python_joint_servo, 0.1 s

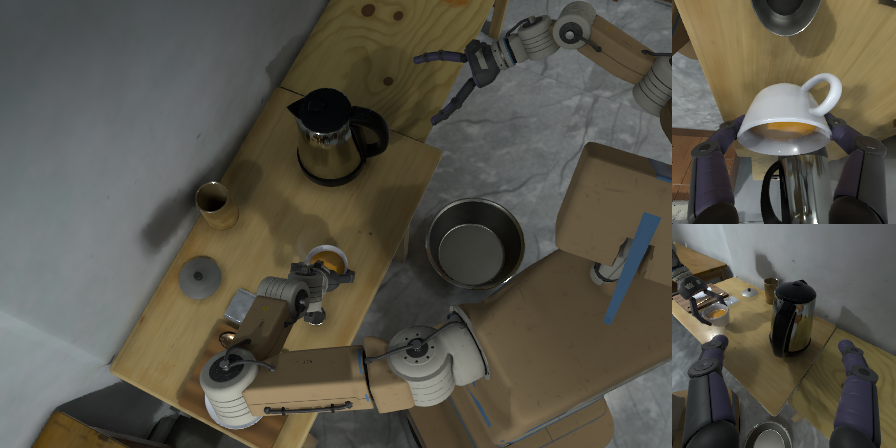R joints 71 21 -59 62 -53 17 137, 557 -18 269, 22 88 -42, 97 -24 0, 126, tips 0 -74 146, 0 74 147. L joints 69 73 -102 119 -33 -21 -6, 361 322 65, 38 -28 -88, 60 80 0, 78, tips 0 48 146, 0 -46 147. Torso joints 479. Base. Camera -113 408 1513, 36 -10 -93, -42 -90 -7
right.servo_j([1.246, 0.370, -1.035, 1.082, -0.918, 0.303, 2.400])
right.gripper.move(0.126)
right.move_thumb(0.000, -0.074, 0.146)
right.move_index(0.000, 0.074, 0.147)
left.servo_j([1.213, 1.265, -1.775, 2.074, -0.579, -0.366, -0.106])
left.gripper.move(0.078)
left.move_thumb(0.000, 0.048, 0.146)
left.move_index(0.000, -0.046, 0.147)
torso.move(0.479)
base.move(0.000, 0.000, 0.000)

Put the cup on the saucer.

left.servo_j([1.216, 1.267, -1.773, 2.078, -0.585, -0.365, -0.103])
left.gripper.move(0.063)
left.move_thumb(0.000, 0.035, 0.145)
left.move_index(0.000, -0.023, 0.144)
